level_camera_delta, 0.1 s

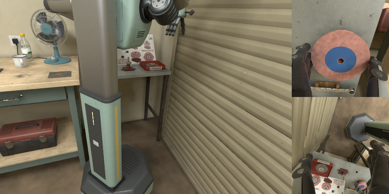R 202 110 1103, -1 100 -1, -69 -1 -73, 126, tips 0 -75 145, 23 74 147, 0 74 147, -23 74 147. L -428 425 1413, -1 100 0, -93 -1 -37, 126, tips 0 75 145, 23 -74 147, 0 -74 147, -23 -74 147. Base. Camera 1326, 3 46 89, 100 -6 0

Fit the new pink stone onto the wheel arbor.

R500500500500500500500r500500500 L500500500500500500500t500497500i500504500m500504500r500504500 B500500500
